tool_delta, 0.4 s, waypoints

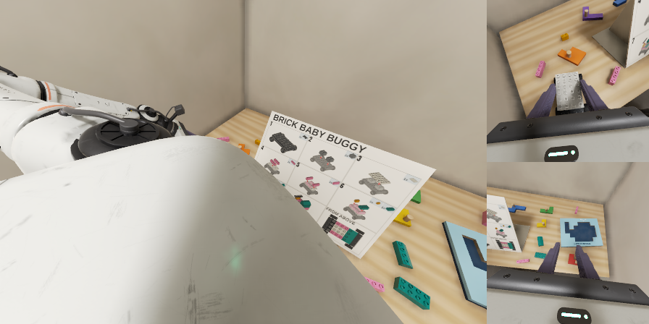R 518 217 -78, 40 77 50, 79 0 -62, 40. L -152 464 512, 57 76 32, 49 0 -87, 63. Base. Head 63 47. Camera 541, 0 73 68, 100 0 0

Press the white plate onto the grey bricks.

L497500503499501499490 B500500500 E499500
